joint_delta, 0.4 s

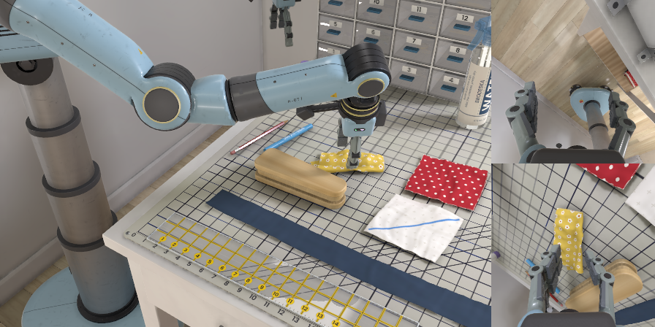R joints 44 19 57 33 -99 6, 596 -343 49, 8 32 -94, -21 -92 -33, 40. L joints 48 0 51 0 -99 0, 615 241 30, 0 0 -100, 0 -100 0, 104. Torso joints 547. Camera 265 -1106 665, 13 78 -61, 98 -20 -4

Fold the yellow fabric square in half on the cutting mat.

R490435568302438524500
